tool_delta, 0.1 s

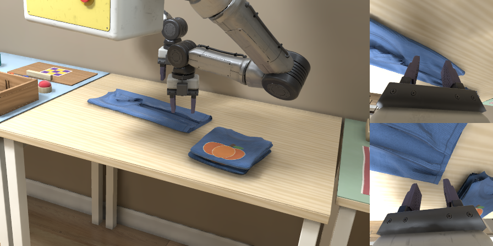R 31 468 1256, 8 100 4, 99 -8 -7, 50. L -15 437 1475, 0 100 0, 98 0 -18, 50. Base. Camera 1325, 3 38 92, 100 -8 0

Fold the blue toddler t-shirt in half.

R497497500502497519500 L489521506500500518500 B500500500
